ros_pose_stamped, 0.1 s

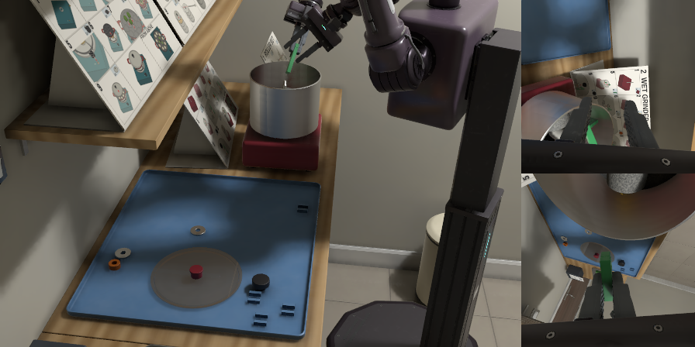R 441 24 374, -7 68 -73, -82 -46 -35, 9. L 395 115 404, 65 32 -69, 69 12 71, 37. Base. Camera -370 1515 1008, 45 -72 -52, -85 -53 1
right_pose: {position: {x: 0.4412, y: 0.0237, z: 0.3735}, orientation: {x: -0.832, y: 0.418, z: 0.195, w: 0.310}}
right_gripper: {position: 0.0090}
left_pose: {position: {x: 0.3947, y: 0.1151, z: 0.4039}, orientation: {x: 0.561, y: 0.727, z: 0.354, w: 0.177}}
left_gripper: {position: 0.0367}
base: {forward: 0.0000, left: 0.0000, turn_left: 0.000}

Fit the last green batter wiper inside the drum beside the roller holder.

right_pose: {position: {x: 0.4427, y: 0.0146, z: 0.3745}, orientation: {x: -0.899, y: 0.318, z: 0.129, w: 0.270}}
right_gripper: {position: 0.0002}
left_pose: {position: {x: 0.3946, y: 0.1154, z: 0.4040}, orientation: {x: 0.561, y: 0.727, z: 0.354, w: 0.177}}
